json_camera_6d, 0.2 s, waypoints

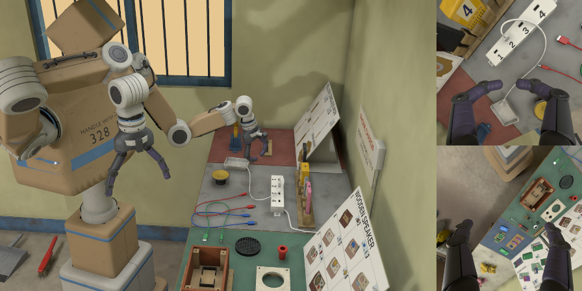R -192 88 1104, 1 88 48, 87 -24 42, 126, tips 0 -74 146, 0 74 147. L 163 52 1830, 29 84 45, -71 50 -49, 20, tips 0 19 130, 0 -18 131. Base. Camera 1854, -1 -88 -48
{"right": {"position": [-0.192, 0.088, 1.104], "rotation": [-0.487, -0.414, 0.770, 0.874, -0.240, 0.423], "gripper": 0.126, "thumb": [0.000, -0.074, 0.146], "index": [0.000, 0.074, 0.147]}, "left": {"position": [0.163, 0.052, 1.830], "rotation": [0.645, 0.180, -0.743, -0.709, 0.504, -0.493], "gripper": 0.020, "thumb": [0.000, 0.019, 0.130], "index": [0.000, -0.018, 0.131]}, "base": [0.000, 0.000, 0.000]}

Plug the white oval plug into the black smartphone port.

{"right": {"position": [-0.192, 0.088, 1.104], "rotation": [-0.487, -0.413, 0.770, 0.874, -0.239, 0.424], "gripper": 0.126, "thumb": [0.000, -0.074, 0.146], "index": [0.000, 0.074, 0.147]}, "left": {"position": [0.152, 0.051, 1.860], "rotation": [0.533, 0.367, -0.763, -0.826, 0.420, -0.375], "gripper": 0.020, "thumb": [0.000, 0.019, 0.130], "index": [0.000, -0.018, 0.131]}, "base": [0.000, 0.000, 0.000]}
